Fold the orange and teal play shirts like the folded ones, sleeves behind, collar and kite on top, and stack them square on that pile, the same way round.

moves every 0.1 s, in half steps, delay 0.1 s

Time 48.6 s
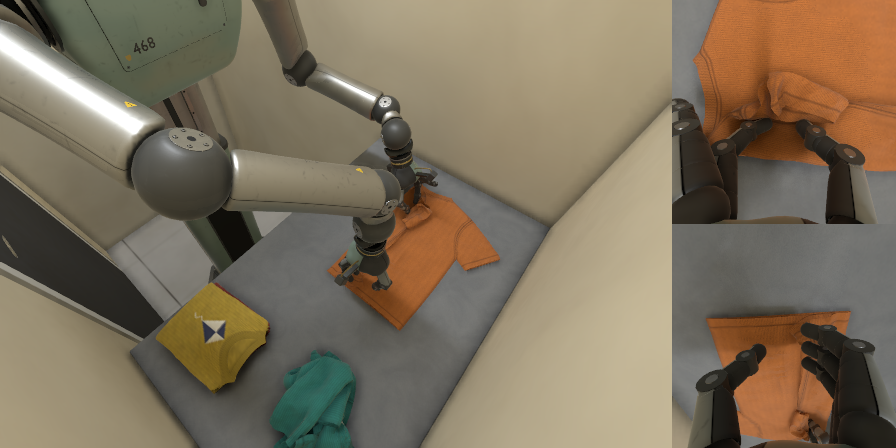C555 R516674334500600500425500566040t500470645i523528647m500528646r477528646e456562313 L553689400529593476434501425026t500523645i523400631m500479647r477399630e473621471

L521498479
L521498479
L523496480
L523496480
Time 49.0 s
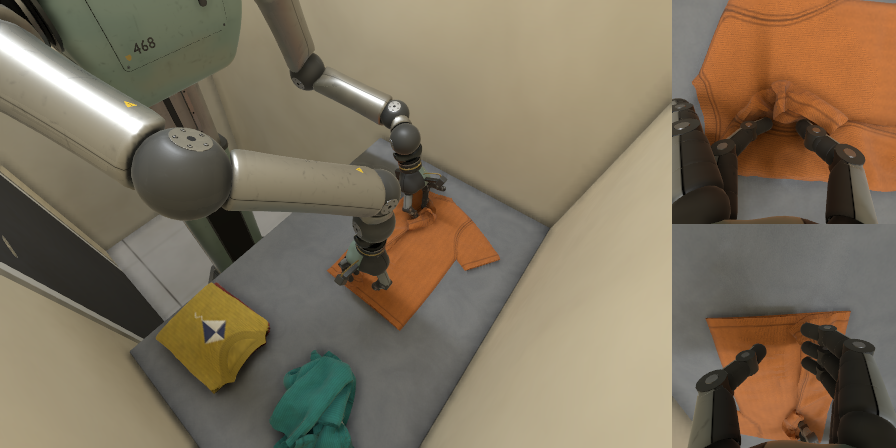C555 R516674334500600500425500566040t500470645i523528647m500528646r477528646e456562313 L559689395529593476434501425026t500523645i523400631m500479647r477399630e479622467

L521496479
L523496478
L521496479
L521496479
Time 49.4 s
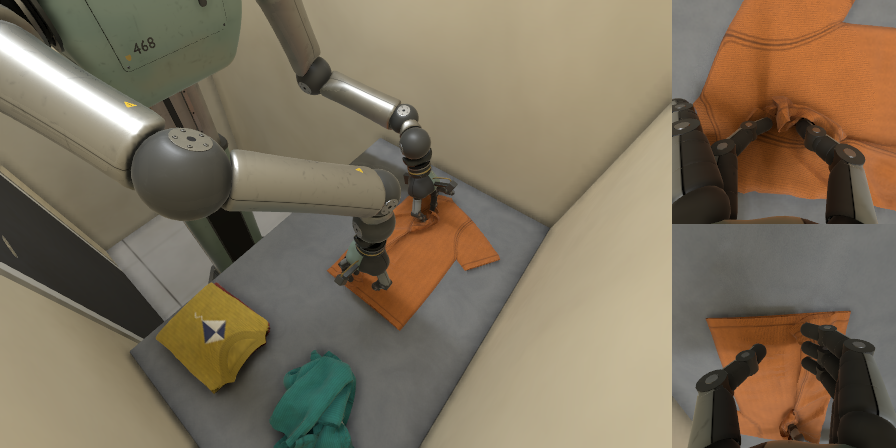C555 R516674334500600500425500566040t500470645i523528647m500528646r477528646e456562313 L564689390529593476434501425026t500523645i523400631m500479647r477399630e484622462

L523496480
L523494480
L520494480
L520492480
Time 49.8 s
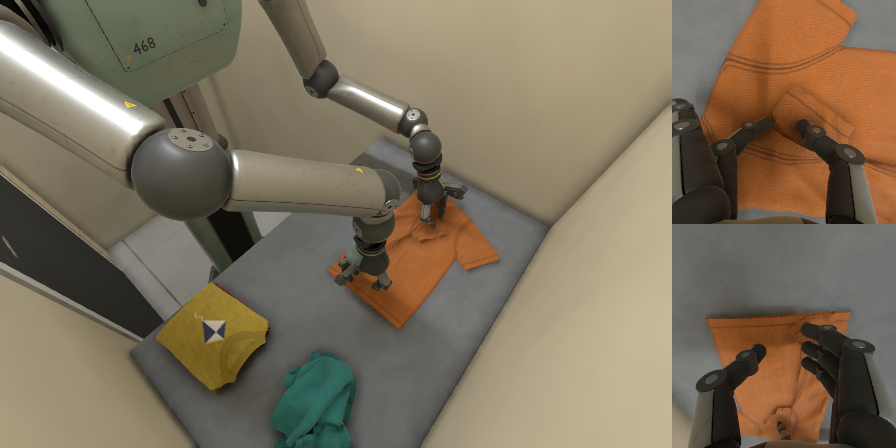C555 R516674334500600500425500566040t500470645i523528647m500528646r477528646e456562313 L570689386529593476434501425026t500523645i523400631m500479647r477399630e488621457

L521490482
L521488482e528490481
L518486482
L518482484497500497500
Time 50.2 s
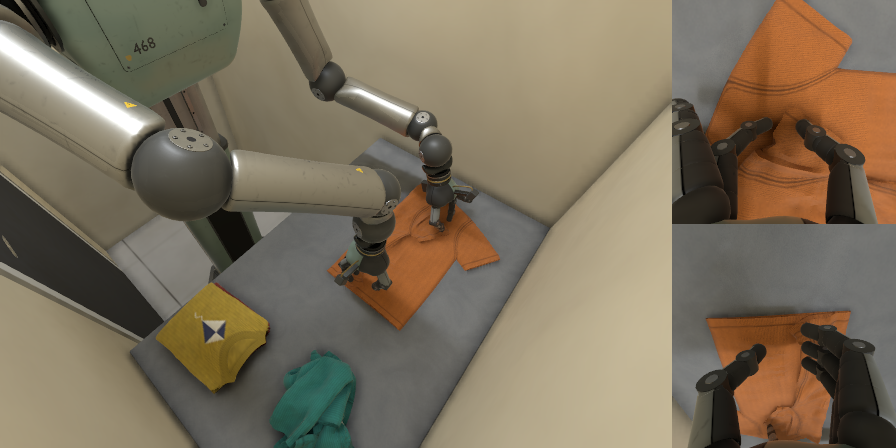C555 R516674334500600500425500566040t500470645i523528647m500528646r477528646e456562313 L575687382529593476434501425026t500523645i523400631m500479647r477399630e493620452

L518476484496500495500
L518468487495500494500
L517460486495500494500
L515454487495500494500
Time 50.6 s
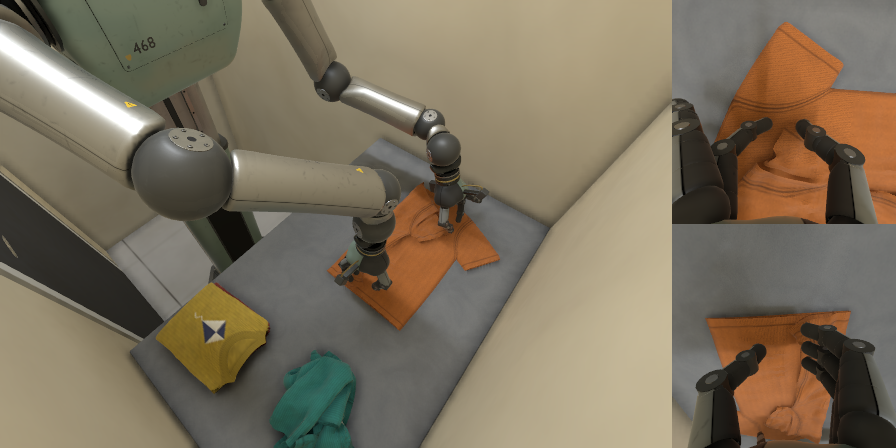C555 R516674334500600500425500566040t500470645i523528647m500528646r477528646e456562313 L579683378531591473434501425026t500523645i523400631m500479647r477399630e496619450

L514452488495500494500
L508470493
L500488497
hold
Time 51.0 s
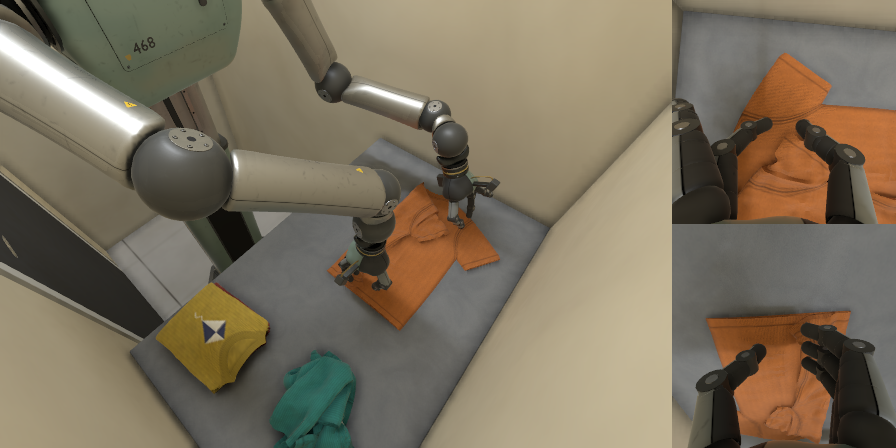C555 R516674334500600500425500566040t500470645i523528647m500528646r477528646e456562313 L583674376534589470434501425026t500523645i523400631m500479647r477399630e496619449

hold
L477500522501500502500t500501500m500499500
L454502545502500506500t500504500m500495500e471510525
L440506559504500507500t500508500m500492500
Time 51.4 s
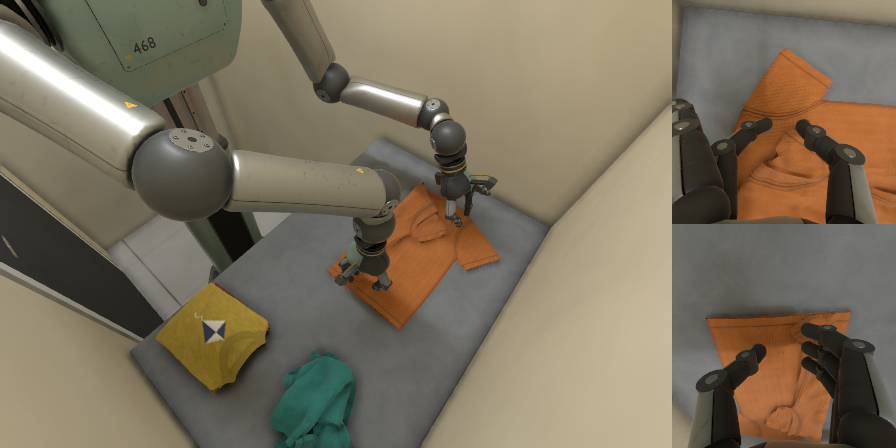C555 R516675334500600500425500566040t500470645i523528647m500528646r477528646e456562313 L580675379533590471434500425027t500523645i523400631m500479647r477399630e495620449

L438508563507500508500t500511500m500489500
L436514563507502508500t500512500m500488500
L437520562507502508500t500512500m500488500
L440528557507500508500t500512500m500489500
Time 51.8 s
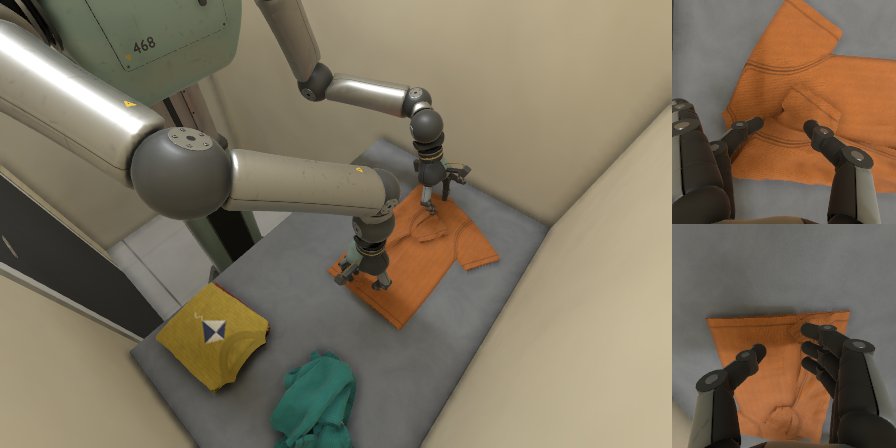C555 R516674334500600500425500566040t500470645i523528647m500528646r477528646e456562313 L567677393528592474433500425050t500534645i523400631m500467647r477399630e484623456

L445534553e460500542
L453540546e466494553
L462540535e472492548
L477526520
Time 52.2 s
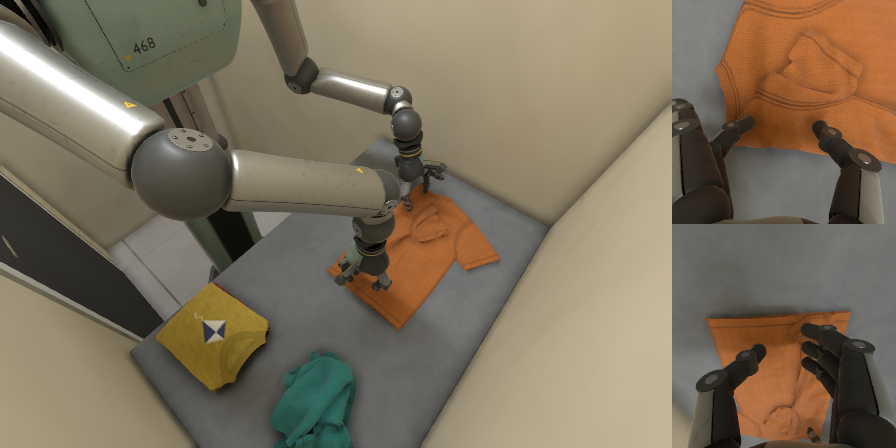C555 R516674334500600500425500566040t500470645i523528647m500528646r477528646e456562313 L556685403526594476434499425067t500543645i523400631m500458647r477399630e474623465

hold
hold
L496498498
hold
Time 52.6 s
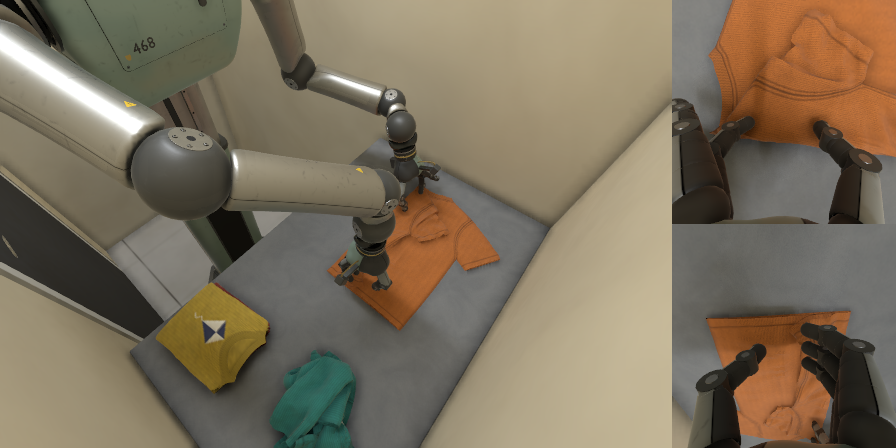C555 R516674334500600500425500566040t500470645i523528647m500528646r477528646e456562313 L554688405526594476434499425068t500544645i523400631m500458647r477399630e472622469

L497500500
hold
L497500500
L497500500
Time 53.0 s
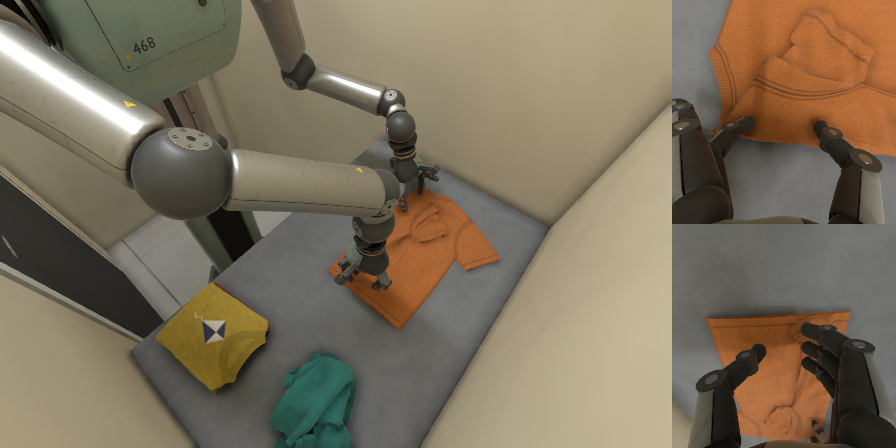C555 R516674334500600500425500566040t500470645i523528647m500528646r477528646e456562313 L554688405526594476434499425068t500544645i523400631m500458647r477399630e472622469

L497502500
hold
L497500500
L497500500
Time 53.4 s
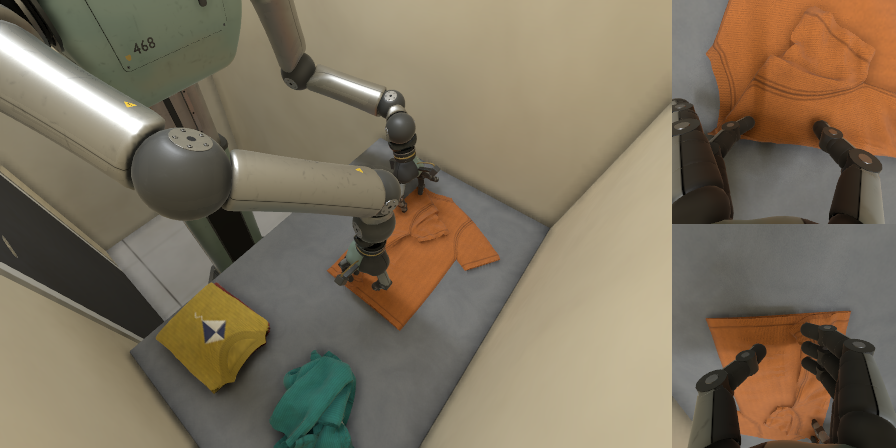C555 R516674334500600500425500566040t500470645i523528647m500528646r477528646e456562313 L554689405526594476434499425068t500544645i523400631m500458647r477399630e472622469

hold
hold
hold
L495498504
L491500508
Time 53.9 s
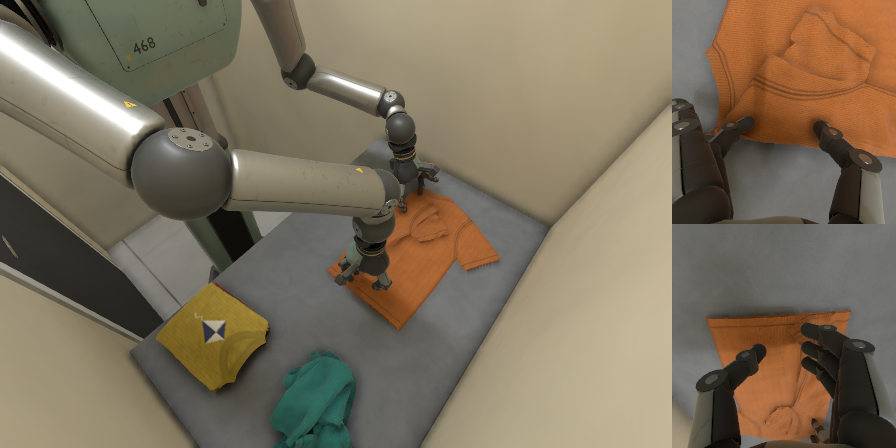C555 R516674334500600500425500566040t500470645i523528647m500528646r477528646e456562313 L554689405526594476434499425068t500544645i523400631m500458647r477399630e472622469

L487502509
L487500509
L487500509
L485502510
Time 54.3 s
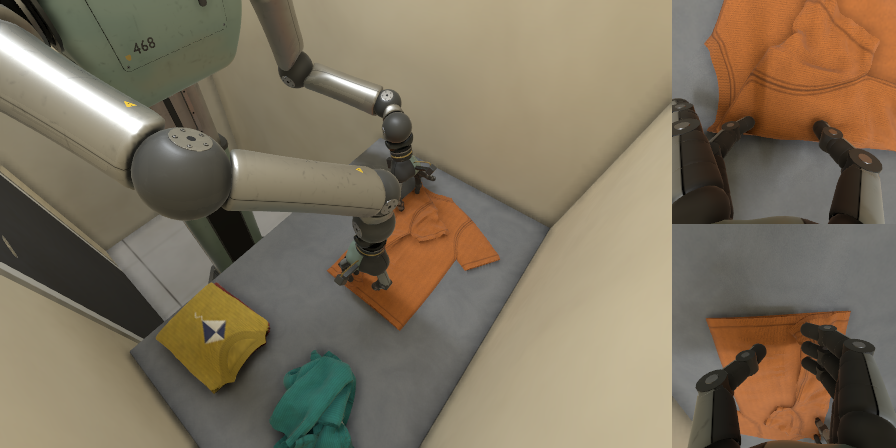C555 R516674334500600500425500566040t500470645i523528647m500528646r477528646e456562313 L552689407526594476434499425068t500544645i523400631m500458647r477399630e470622471

L485502510
L487500509
L488500510
L488500510
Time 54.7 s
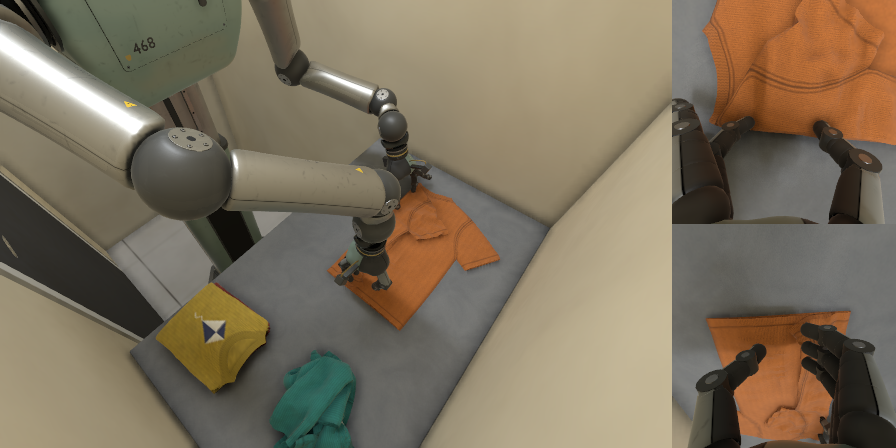C555 R516674334500600500425500566040t500470645i523528647m500528646r477528646e456562313 L549690409526594476434499425068t500544645i523400631m500458647r477399630e467621473

L487500509
L485500510
L485502510
L488502510
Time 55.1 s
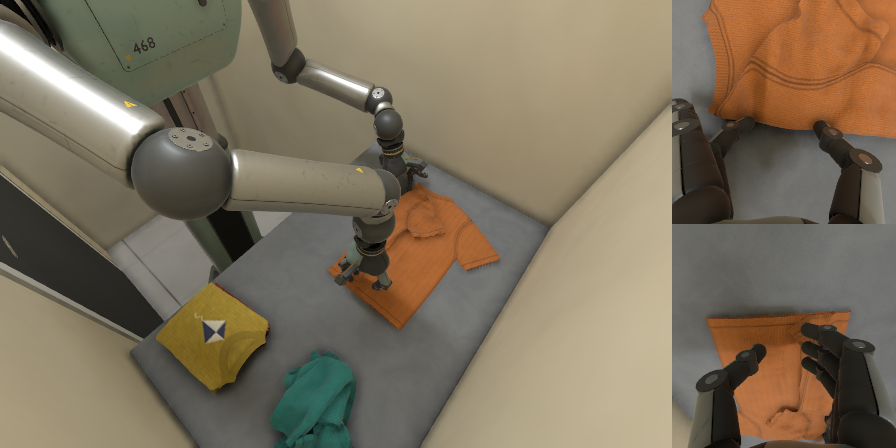C555 R516674334500600500425500566040t500470645i523528647m500528646r477528646e456562313 L547691411526594476434499425068t500544645i523400631m500458647r477399630e465621475

L488500510
L485500510
L488500508
hold
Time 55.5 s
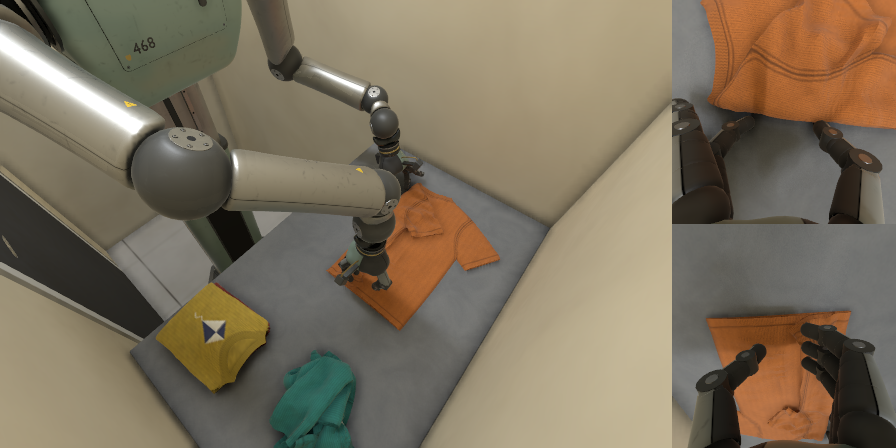C555 R516674334500600500425500566040t500470645i523528647m500528646r477528646e456562313 L545691413526594476434499425068t500544645i523400631m500458647r477399630e462620477

hold
hold
L497488500
L497480500503500500500m500499500
L497476500
